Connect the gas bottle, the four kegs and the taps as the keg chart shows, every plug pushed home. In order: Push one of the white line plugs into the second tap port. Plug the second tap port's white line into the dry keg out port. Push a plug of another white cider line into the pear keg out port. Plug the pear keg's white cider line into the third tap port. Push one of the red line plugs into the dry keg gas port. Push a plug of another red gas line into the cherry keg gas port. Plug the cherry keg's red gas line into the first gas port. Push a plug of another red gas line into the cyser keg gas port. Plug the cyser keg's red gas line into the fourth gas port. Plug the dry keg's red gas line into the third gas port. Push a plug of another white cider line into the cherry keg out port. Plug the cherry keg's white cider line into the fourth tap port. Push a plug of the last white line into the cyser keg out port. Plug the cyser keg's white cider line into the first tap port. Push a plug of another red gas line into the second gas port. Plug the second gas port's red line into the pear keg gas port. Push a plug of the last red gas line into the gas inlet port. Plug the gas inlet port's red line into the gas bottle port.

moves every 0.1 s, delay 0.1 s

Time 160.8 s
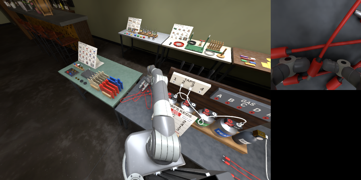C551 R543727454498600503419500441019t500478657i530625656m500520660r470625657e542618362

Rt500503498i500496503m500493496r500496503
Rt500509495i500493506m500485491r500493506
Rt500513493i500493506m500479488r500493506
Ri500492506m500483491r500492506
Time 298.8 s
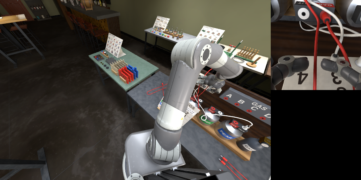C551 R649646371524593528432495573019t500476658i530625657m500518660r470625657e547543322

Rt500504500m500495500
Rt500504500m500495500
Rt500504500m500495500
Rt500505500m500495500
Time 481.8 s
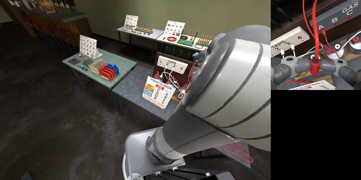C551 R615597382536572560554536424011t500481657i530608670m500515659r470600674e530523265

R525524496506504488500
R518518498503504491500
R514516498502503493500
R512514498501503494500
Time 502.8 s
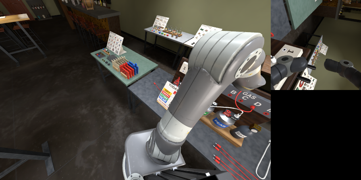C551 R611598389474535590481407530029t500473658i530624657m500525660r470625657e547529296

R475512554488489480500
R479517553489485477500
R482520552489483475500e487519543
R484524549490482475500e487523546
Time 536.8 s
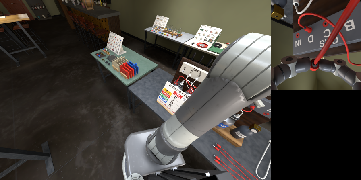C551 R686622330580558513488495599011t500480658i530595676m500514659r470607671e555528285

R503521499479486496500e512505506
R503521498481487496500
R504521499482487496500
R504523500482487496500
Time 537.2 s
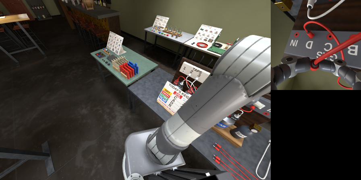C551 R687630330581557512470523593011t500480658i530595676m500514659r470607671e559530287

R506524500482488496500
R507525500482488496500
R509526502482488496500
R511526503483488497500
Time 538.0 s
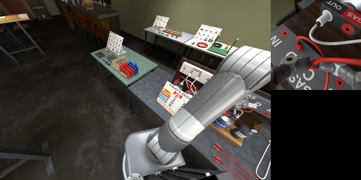C551 R696651332583555511449565556011t500480658i530595676m500514659r470607671e575540298

R510511505496497499500
R508507505
R504503502
hold
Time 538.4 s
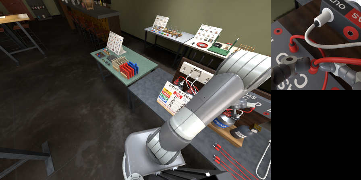C551 R700655334583555512447568551011t500480658i530595676m500514659r470607671e580545302

hold
hold
hold
hold
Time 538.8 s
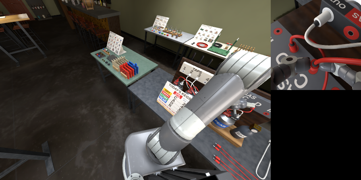C551 R700655334583555512447568551011t500480658i530595676m500514659r470607671e580545302

hold
hold
hold
hold
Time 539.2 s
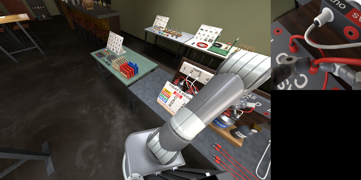C551 R700655334583555512447568551011t500480658i530595676m500514659r470607671e580545302

hold
hold
hold
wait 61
R504500503499499499500
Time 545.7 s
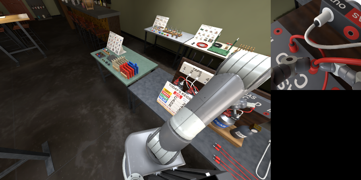C551 R700655334583555512447568551011t500480658i530595676m500514659r470607671e580545302

R507501507
R508501508499499500500
R508500507499499500500
R506500505
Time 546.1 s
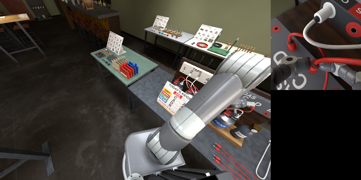C551 R702656336583555512447569549011t500480658i530595676m500514659r470607671e581546304

R505500505
R505499504
R504499504
R504500504
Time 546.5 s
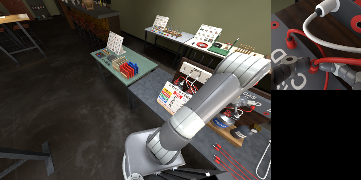C551 R705656339583555512447569549011t500480658i530595676m500514659r470607671e582548305

R504500504
R505500504
R505500504
R503500503
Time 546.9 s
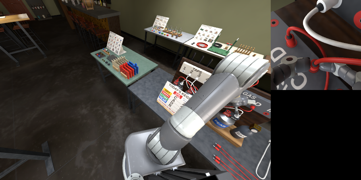C551 R706656340583555512447569549011t500480658i530595676m500514659r470607671e583549307

hold
hold
R504500503
R506500505
R507500506
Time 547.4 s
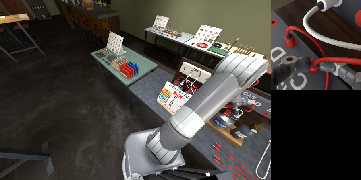C551 R707656340583555512447569549011t500480657i530595676m500514659r470607671e583549307

R507500507
R507500508
R506500507
R506500507
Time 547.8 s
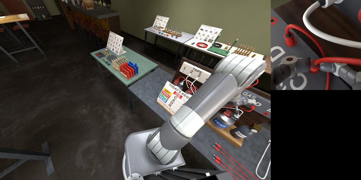C551 R708656342583555512447569549011t500480657i530595676m500514658r470607671e584550309

hold
R503500504
R501500502
R500500502
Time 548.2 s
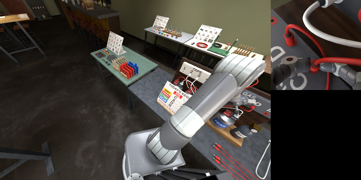C551 R708656341583554512447569549011t500480657i530595676m500515658r470607671e584550308

R501500502
R501500502
hold
Rt500515493
R500500501t500510495i500507497m500484492r500505496
R499500499t500500499i500517491m500499498r500509493
Rt500494500i500522487m500509501r500517486
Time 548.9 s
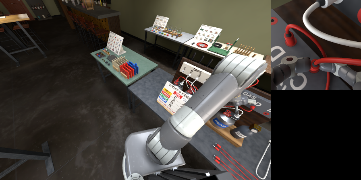C551 R708656341583554512447569549012t500480658i530598675m500515659r470607671e583550307

R499500498t500493500i500518488m500510501r500518486
R498500498t500493501i500520484m500510502
R497500498t500496500i500516486m500508501
R494500493t500499500i500513488m500506501r500504496
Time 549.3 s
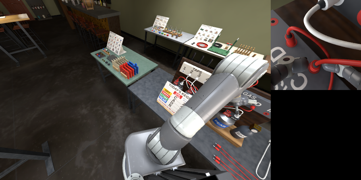C551 R707656340583555512447569549025t500474658i530620661m500523659r470621660e583549307

R491498487m500505501
R487494483m500503501
R483488482i500501499r500504497
R479478481i500499501m500499500r500503497
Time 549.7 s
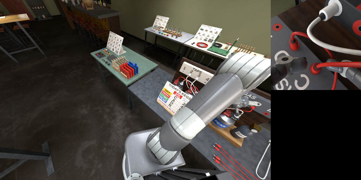C551 R702654334583555512447569549033t500473657i530631651m500529660r470621660e579544301

R476469481i500498502m500496499r500503497
R474462483i500497503m500494498
R474457487i500497502m500494498
R475456493i500497502m500498500
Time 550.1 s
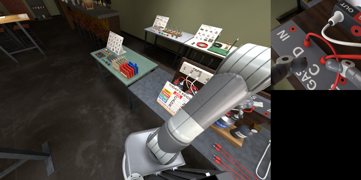C551 R692639327583554512447569549030t500473657i530628654m500526660r470625657e564533292

R476456496i500498501
R478459499
R480464500i500500501
R481467502i500499502
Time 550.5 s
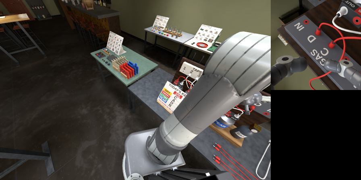C551 R683622326583554513447569549028t500473658i530625656m500525660r470625657e551527286

R479465503i500499501
R476466503i500499501
R477472504
R484480504
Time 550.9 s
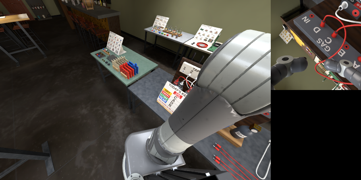C551 R673607327583554513447569549028t500473658i530624657m500525660r470625657e540524273

R493490503
hold
hold
hold
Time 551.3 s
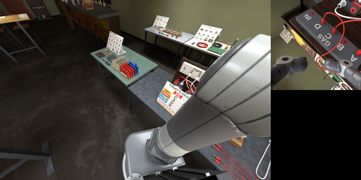C551 R668602328583555513447569549028t500473658i530625657m500525660r470625657e537523268

hold
hold
hold
hold
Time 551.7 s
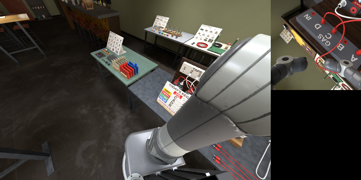C551 R668602328583555512447569549028t500473658i530625657m500525660r470625657e537523268

hold
hold
hold
hold
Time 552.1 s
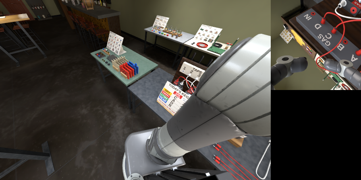C551 R668602328583555512447569549028t500473658i530625657m500525660r470625657e537523268

hold
hold
hold
B499500501
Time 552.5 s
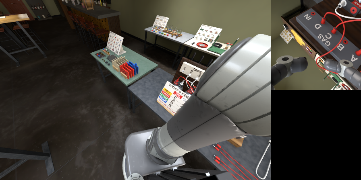C551 R668602328583555512447569549028t500473658i530625657m500525660r470625657e537523268

B494500505
B485500511
B474500518
B465499525
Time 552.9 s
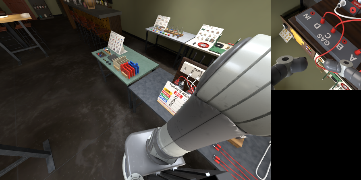C551 R668602328583555512447569549028t500473658i530625657m500525660r470625657e537523267

R500500499 B458499531
R499500501 B451499535
B444498540
B439497545
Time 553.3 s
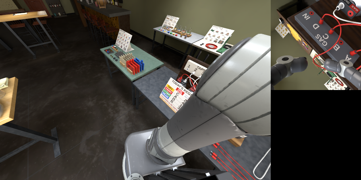C551 R668602328583555512447569549028t500473658i530625657m500525660r470625657e538523265

B435497547
B433497547
B433497548
R500500500 B434497548
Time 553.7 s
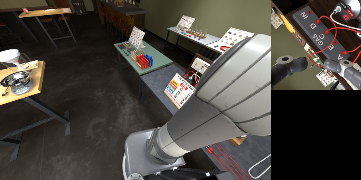C551 R668602328583555512447569549028t500473658i530625657m500525660r470625657e537523268

B435497547
B439497544
B444498540
B450498535
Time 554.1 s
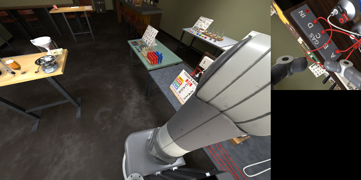C551 R668602329583555512447569549028t500473658i530625657m500525660r470625657e537523269

B458499531
R500500500 B466499524
B475499518
R501500501 B484499512
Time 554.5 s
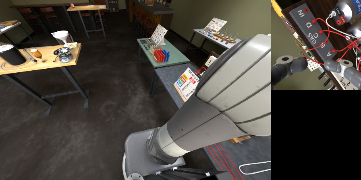C551 R668602328583555512447569549028t500473658i530625657m500525660r470625657e537523267

hold
R500501501 B499500496
B501500488
B500500478
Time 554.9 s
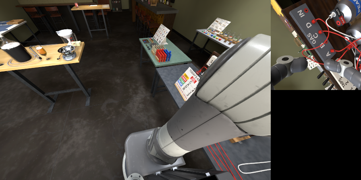C551 R668602328583555512447569549028t500473658i530625657m500525660r470625657e537523268

B500500469
R501500499 B500500460
B500500452
B500500444
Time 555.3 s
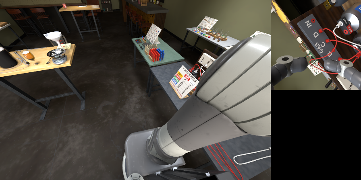C551 R669602328583555512447569549028t500473658i530625657m500525660r470625657e538523268

R500499499 B500500437
B500500432
R500500499 B500500428
B500500424
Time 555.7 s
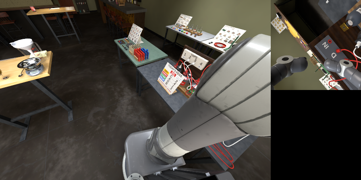C551 R669602328583555512447569549028t500473658i530625657m500525660r470625657e537523268

B500500421
B500500420
B500500420
B500500421
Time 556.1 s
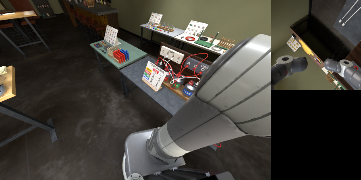C551 R669602327583555512447569549028t500473658i530625657m500525660r470625657e537523268

B500500424
B500500427
B500500431
B499500436
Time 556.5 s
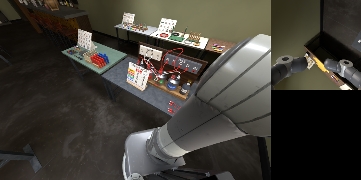C551 R669602327583555512447569549028t500473658i530625657m500525660r470625657e538523268

B499500442
B500500450
R500500501 B500500458
R499500502 B500500467
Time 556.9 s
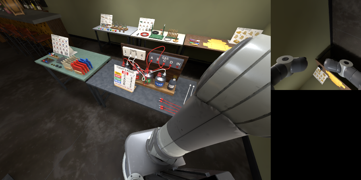C551 R669602328583555513447569549028t500473658i530625657m500525660r470625657e537523268

B500500476
B500500485
R499500501 B501500494
B508500499
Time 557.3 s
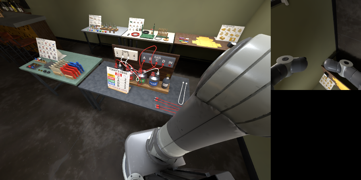C551 R668602328583555512447569549028t500473658i530625657m500525660r470625657e537523268

B522500500
B536500501
B547500502
R500500502 B554500502
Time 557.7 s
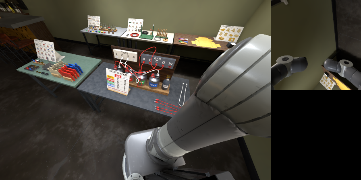C551 R668602328583555513447569549028t500473658i530625657m500525660r470625657e537523271

B555500501
B551500501
B543500501
B531500500
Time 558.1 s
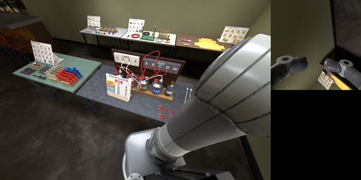C551 R668602328583555512447569549028t500473658i530625657m500525660r470625657e537523268

B515500500
hold
hold
hold
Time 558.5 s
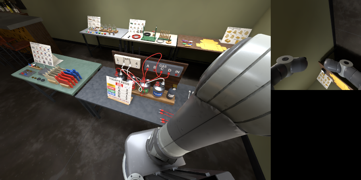C551 R668602328583555512447569549028t500473658i530625657m500525660r470625657e537523268

hold
R496499511502501500500 B500500500
R491498522506504502500
R486497535514508505500
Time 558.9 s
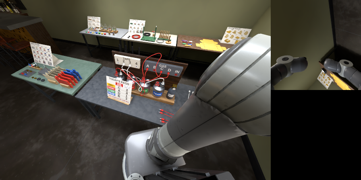C551 R668602330583554513447569550028t500473658i530625657m500525660r470625657e537523269

R483497543521512508500
R484496543525515511500
R485496541526515512500
R486497537525514513500
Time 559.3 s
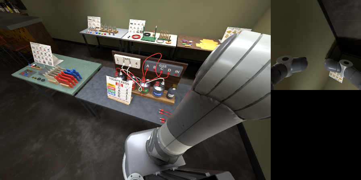C551 R661600347579560515452544576028t500473658i530625657m500525660r470625657e539524274

R486497534525514514500
R488498531524514515500
R489498529523514516500
R490499526523514517500
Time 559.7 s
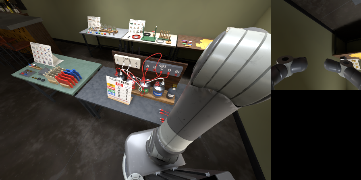C551 R655600363570568522467502595028t500473658i530625657m500525660r470625657e540525280

R491499524523514517500
R492499522522515517500
R492500521521515518500
R492500520521515519500
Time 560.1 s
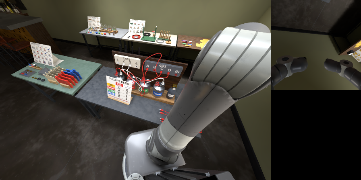C551 R651599375557575534499460592028t500473658i530625657m500525660r470625657e543526285

R493501519521516519500
R493501519520516519500
R493501519519515520500
R492501520519516520500
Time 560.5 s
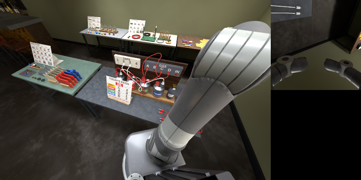C551 R647600384544577545535439571028t500473658i530625657m500525660r470625657e546527288

R492502521519517520500
R491502523518516520500
R491502525517516521500
R490501527517516521500
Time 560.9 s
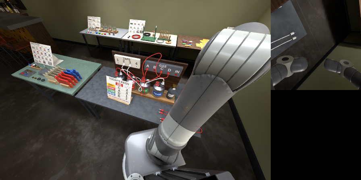C551 R644600393535576555565438544028t500473658i530625657m500525660r470625657e547528290

R489501530517516521500
R487501533517516522500
R486500537517515523500
R485500540516515523500
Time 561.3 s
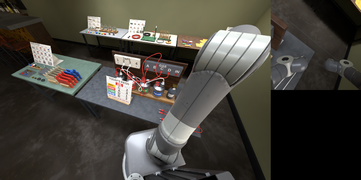C551 R639601407526570566590457509028t500473658i530625657m500525660r470625657e550530296

R485499543516514524500
R483499546516513524500
R483499548515512524500
R482499547514509522500
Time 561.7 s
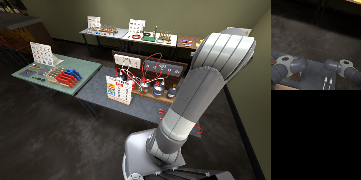C551 R632600426518561577598494481028t500473658i530625657m500525660r470625657e553534304

R483499544512506517500
R488499534509503511500
R491499523505501505500
R495498511
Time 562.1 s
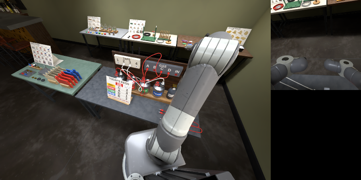C551 R625600445511551585593525473028t500473658i530625657m500525660r470625657e557539312

R497499504501500500500
R500499500
hold
hold
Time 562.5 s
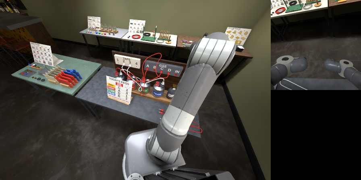C551 R624600448511550586592527473028t500473658i530625657m500525660r470625657e557540314

hold
R503499489
R508501479500501502500
R520514474501503506500
